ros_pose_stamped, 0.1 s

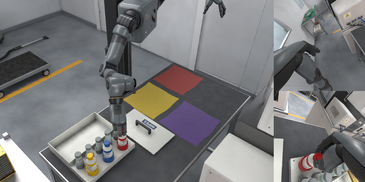R 298 -755 145, 0 -1 -100, 53 -85 0, 18, tips 17 28 123, 25 64 125, 6 63 124, -13 42 57. L 478 268 359, -1 -1 -100, -100 0 1, 96, tips 17 13 122, 29 -106 123, 6 -107 125, -18 -107 121. Base. Camera 700 -1469 1039, -32 71 -63, 91 41 0
right_pose: {position: {x: 0.2984, y: -0.7552, z: 0.1447}, orientation: {x: 0.962, y: 0.273, z: -0.003, w: 0.002}}
right_gripper: {position: 0.0184}
right_thumb: {thumb_x: 0.0167, thumb_y: 0.0282, thumb_z: 0.1228}
right_index: {index_x: 0.0250, index_y: 0.0636, index_z: 0.1245}
right_middle: {middle_x: 0.0056, middle_y: 0.0628, middle_z: 0.1244}
right_ring: {ring_x: -0.0135, ring_y: 0.0421, ring_z: 0.0568}
left_pose: {position: {x: 0.4778, y: 0.2680, z: 0.3594}, orientation: {x: 0.706, y: -0.708, z: 0.000, w: 0.005}}
left_gripper: {position: 0.0960}
left_thumb: {thumb_x: 0.0169, thumb_y: 0.0127, thumb_z: 0.1220}
left_index: {index_x: 0.0291, index_y: -0.1060, index_z: 0.1235}
left_middle: {middle_x: 0.0056, middle_y: -0.1070, middle_z: 0.1246}
left_ring: {ring_x: -0.0180, ring_y: -0.1070, ring_z: 0.1210}
base: {forward: 0.0000, left: 0.0000, turn_left: 0.000}

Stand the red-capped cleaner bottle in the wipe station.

right_pose: {position: {x: 0.2990, y: -0.7564, z: 0.1456}, orientation: {x: 0.962, y: 0.273, z: 0.001, w: 0.001}}
right_gripper: {position: 0.0035}
right_thumb: {thumb_x: 0.0186, thumb_y: 0.0411, thumb_z: 0.1195}
right_index: {index_x: 0.0240, index_y: 0.0558, index_z: 0.1223}
right_middle: {middle_x: 0.0056, middle_y: 0.0561, middle_z: 0.1220}
right_ring: {ring_x: -0.0133, ring_y: 0.0413, ring_z: 0.0575}
left_pose: {position: {x: 0.4783, y: 0.2667, z: 0.3595}, orientation: {x: 0.706, y: -0.708, z: -0.001, w: 0.005}}
